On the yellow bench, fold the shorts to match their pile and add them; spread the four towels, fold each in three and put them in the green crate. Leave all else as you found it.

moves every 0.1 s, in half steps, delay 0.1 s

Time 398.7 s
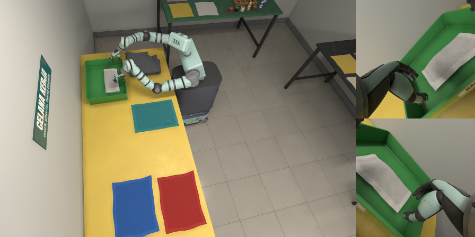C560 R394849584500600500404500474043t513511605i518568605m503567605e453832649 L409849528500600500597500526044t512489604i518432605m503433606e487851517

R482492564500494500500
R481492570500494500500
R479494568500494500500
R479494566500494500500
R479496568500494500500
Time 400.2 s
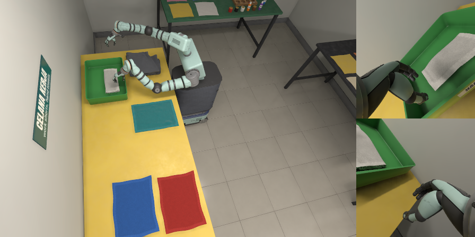C560 R374853634493600496411492455044t513511605i518568605m503567605e459839677 L409849528500600500597500526044t512489604i518432605m503433606e487851516

hold
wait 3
R504494497
hold
hold
hold
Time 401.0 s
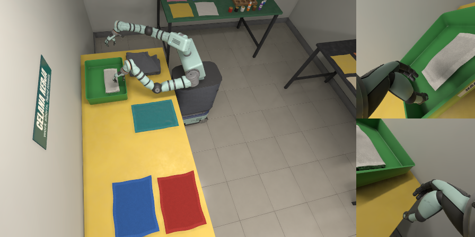C560 R374853634493600496411492454044t513511605i518568605m503567605e459839677 L409849528500600500597500526044t512489604i518432605m503433606e487851517

R508490487500502500500t500504499i500498500m500499500 Lt500498500i500501500m500501500
R511484470500504500500t501518497i500489499m500495499 L502496500t501488499i500507500m500504499
R517480455502506500500t500505500i500497500m500499500 L498498498t500497500i500502500m500503500
R519480442502508500500t501518496i500488498m500493499 L496500499t501491499i500506499m500504499
R518482436500508500500t500492501i500504501m500500501 L496500499500500502500t500504500i500499500m500500501
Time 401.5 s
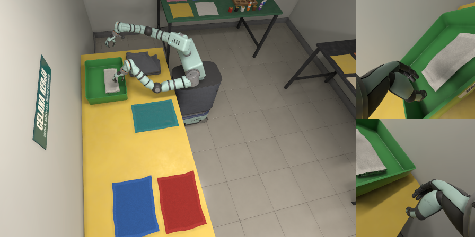C560 R376850626493600497410492458029t513521604i518561605m503565605e458838674 L408849528500600500597500526034t513483604i518436605m503436605e487850517

R515486435500508500500i500504501 L494502499m500499500
R513490433502508500500 L492502499500500502500
R513494433502508500500 L490502500
R511498435500508500500 L490506500500500502500
R509502436500506500500 L490510500
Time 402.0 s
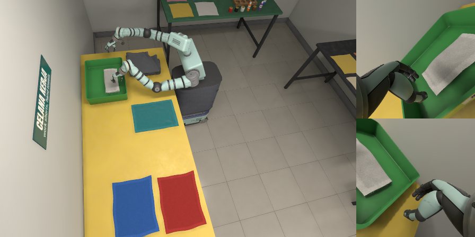C560 R379848608493600498407493465037t513514604i518564606m503564605e455835664 L405851528499600500597501526038t513486604i518435605m503435605e487849517

R507508436500506498500 L488512498498500502500
R507510436500506498500 L486512498499500504500
R507514436500506500500 L486516500
R508518438500506500500 L486520500500500502500
R507528446500506500500 L488530500501500504500
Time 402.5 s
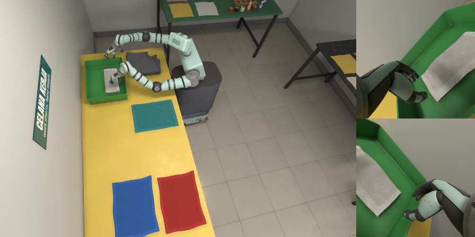C560 R381852590495600499405494471038t513514604i518565606m503564605e453835651 L400855528497600499596503526038t513486604i518435605m503435605e487848518

R505540457500506500500 L490540502
R503552471 L492546501
R503558483 L496546501
R505562491 L500550502
R503560495e502528500 L503548504
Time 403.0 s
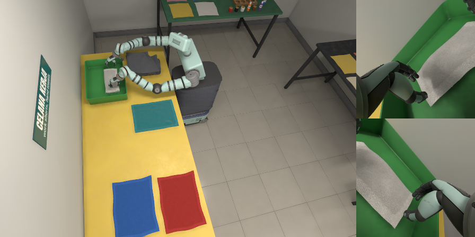C560 R381866581495600499404495474038t513514604i518565606m503564605e453841643 L396868528495600499596505526038t513486604i518435605m503435605e488854518

R504546499 L504538501
R504532501 L504528501
R504514501 L504512501
L504502499
hold
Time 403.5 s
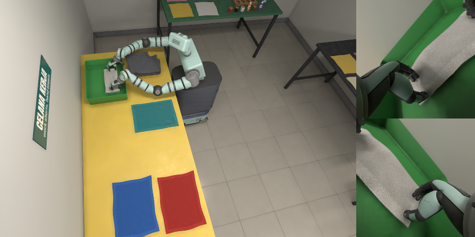C560 R381876580495600499404495474038t513514604i518565606m503564605e453846644 L396877528495600499596505526038t513486604i518435605m503435605e489859517

hold
hold
hold
R502498502
hold
L502496500
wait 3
L504498501
R502498502 L504500501
